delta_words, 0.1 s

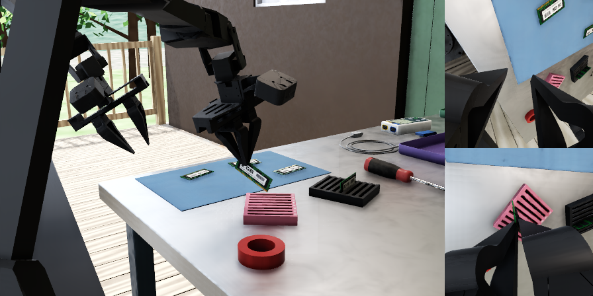R 33 220 735, 21 97 10, 63 -21 75, 3. L -158 214 823, 49 87 1, 87 -49 3, 30. Camera 313, -1 26 96, 100 2 0

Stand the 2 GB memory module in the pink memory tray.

R right 6 down 6 near 4 tipnear 7 ccw 9 tipright 8 close 3
